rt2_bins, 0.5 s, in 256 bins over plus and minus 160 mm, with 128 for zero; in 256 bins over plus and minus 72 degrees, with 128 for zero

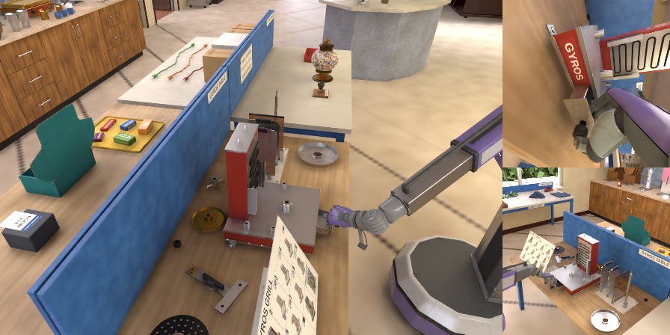R 684 295 48, 3 -63 -78, 99 -10 11, 29, tips 14 23 122, 26 66 123, 4 68 123, -8 28 65, -17 31 56. Base. Camera 781 1307 1021, 18 -79 -59, -97 -22 -1

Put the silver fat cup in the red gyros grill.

0 130 128 128 128 128 128 217 128 128 128 127 127 128 128 129 129 128 128 128 128 128 128 128 128 128
